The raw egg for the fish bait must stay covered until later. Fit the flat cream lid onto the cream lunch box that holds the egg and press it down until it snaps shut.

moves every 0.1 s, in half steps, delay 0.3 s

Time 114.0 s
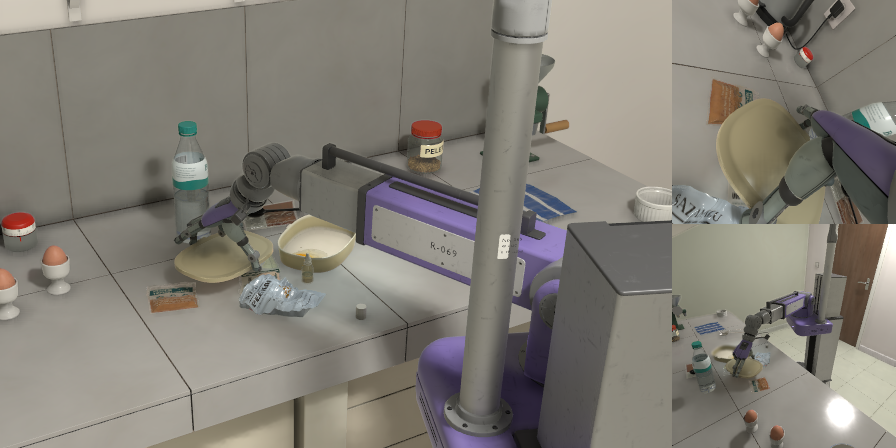C528 R455718628511599509410506543093t526477617i527640592m503626609r492526568l482529564e495667598

R577492555500484500500
R580494551500486498500
R581496545500488498500
R583496542500488500500
R584498538500490500500
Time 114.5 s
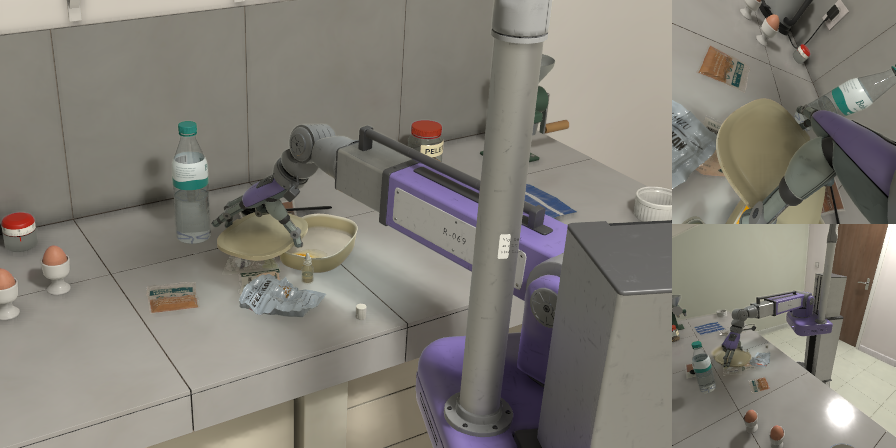C528 R473716643510599511405506529093t526477617i527640592m503626609r492526568l482529564e510665613

R573502530500492500500
R560506522
R543510514500498498500
R529514510500498498500
R516518504
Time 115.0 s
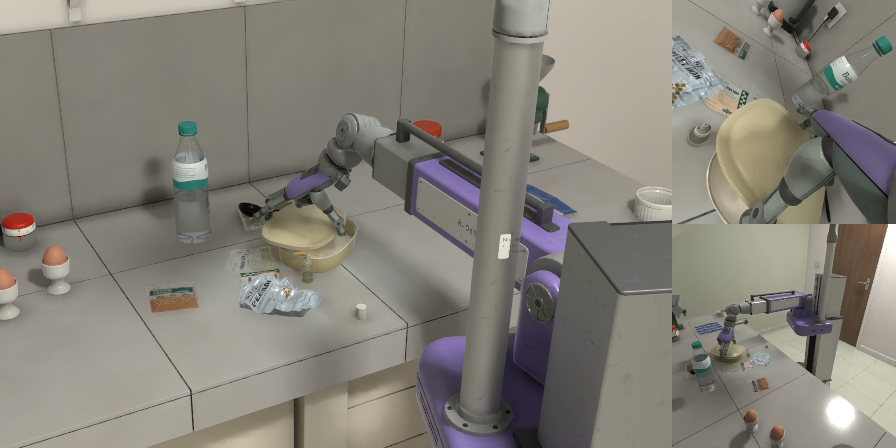C528 R491716653509599512402506521093t526477617i527640592m503626609r492526568l482529564e527665623

R508516501
R502508498
R502502498
hold
hold
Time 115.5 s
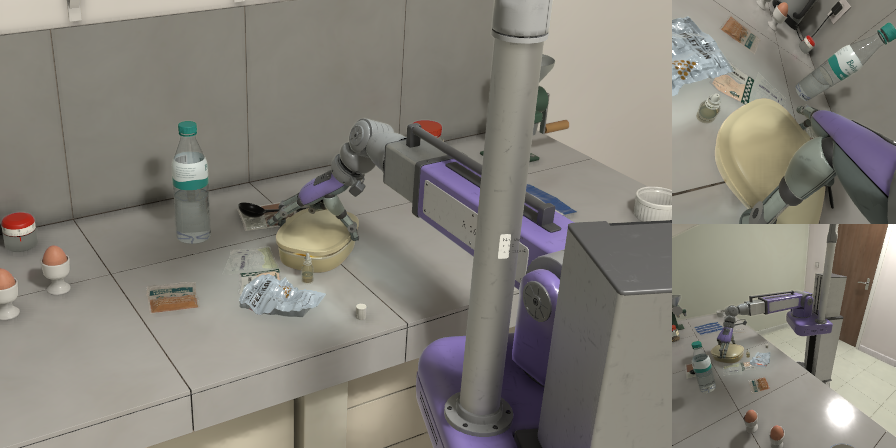C528 R496720655509599512402507520093t526477617i527640592m503626609r492526568l482529564e532668625

hold
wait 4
R500500498
R500504500
R500506500
R502508500
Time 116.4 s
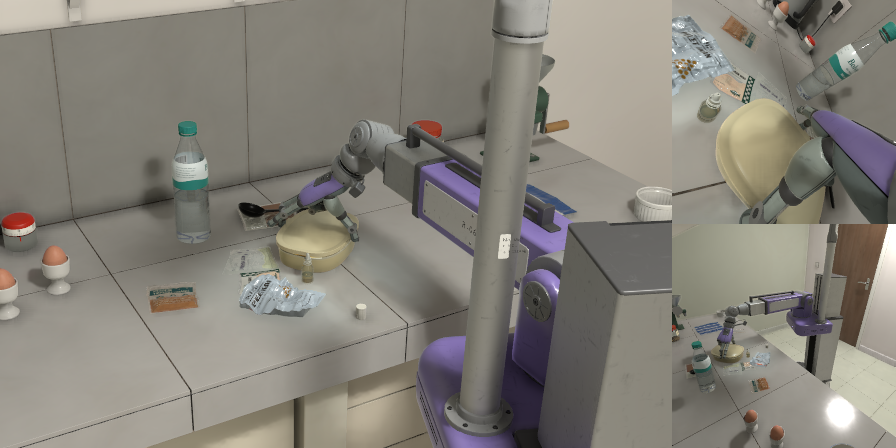C528 R496720655509599512402507520093t526477617i527640592m503626609r492526568l482529564e532668625

R502506498
R502506498
hold
hold
hold
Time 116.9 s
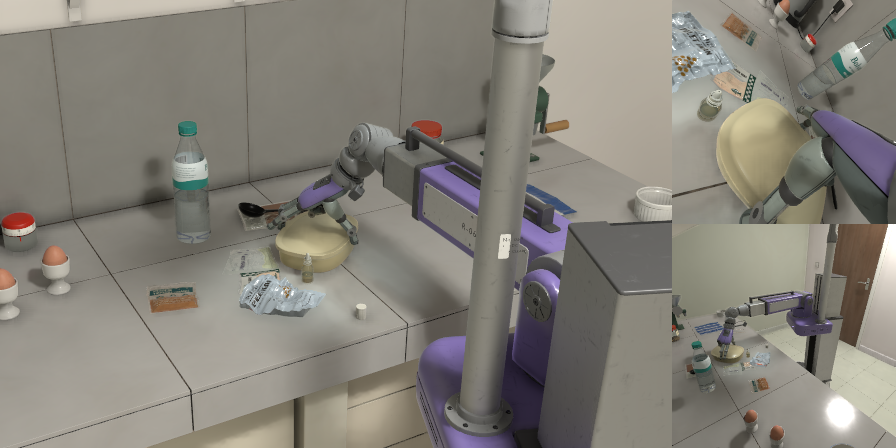C528 R496722655510599512402507520093t526477617i527640592m502626609r492526568l482529564e532669625

R502496500
R502494500
R504492501
R504492499
R504494499
hold
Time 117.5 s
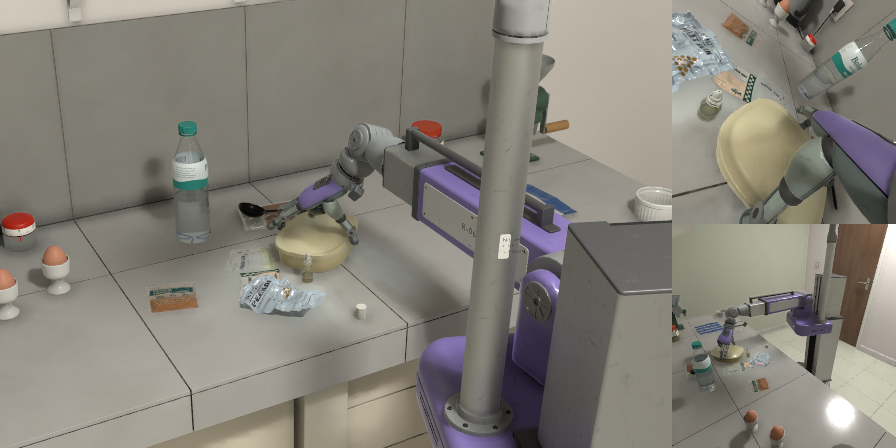C528 R496722655510599512402507520093t526477617i527640592m502626609r492526568l482529564e532669625

hold
R502500500
R502502500
R502504498502500502500
R502506498
